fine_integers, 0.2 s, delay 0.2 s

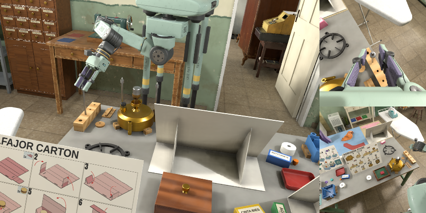R 710 -169 987, 63 -22 -74, -32 -95 0, 32. Base. Camera 1593 509 1485, -83 -30 -47, -38 92 7
71006,-16852,98706,27869,-4618,10735,3242,0,0,0

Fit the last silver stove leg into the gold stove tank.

70989,-16859,98722,27864,-4626,10743,609,2,-1,0
